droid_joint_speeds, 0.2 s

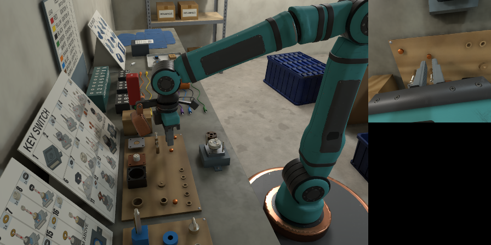R joints 21 -6 117 0 69 -13, 536 -180 47, -1 0 -100, 13 99 0, 14. Camera 791 529 596, -34 -77 -54, -91 41 -1

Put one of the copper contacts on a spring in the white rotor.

[0.00, 0.00, 0.01, 0.02, -0.02, -0.01, 0.88]
